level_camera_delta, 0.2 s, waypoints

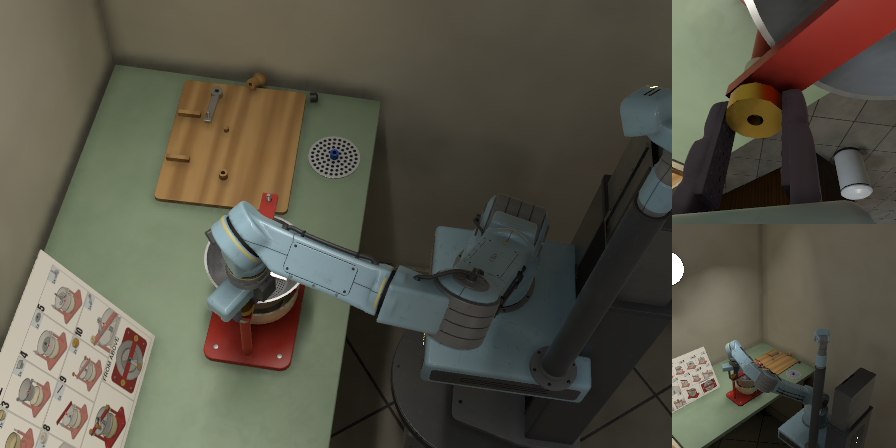R -82 1279 687, 0 100 0, 61 0 79, 30. Base. Camera 1473, 4 84 55, 100 -4 0

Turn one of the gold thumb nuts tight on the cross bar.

R500500501500500500513 B500500500
